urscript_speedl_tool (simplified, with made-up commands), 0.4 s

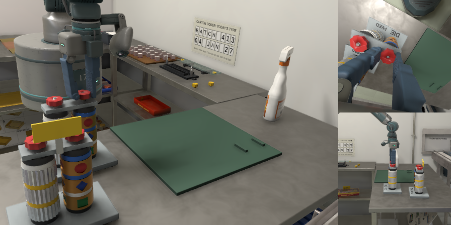R -180 280 725, 0 100 1, 73 -1 68, 32. Camera 477, 3 41 91, 100 -7 0

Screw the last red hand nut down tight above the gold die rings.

speedl(in_tool([-0.029, -0.014, 0.001, 0.00, 0.00, 2.11]), a=5)
rq_move(193)
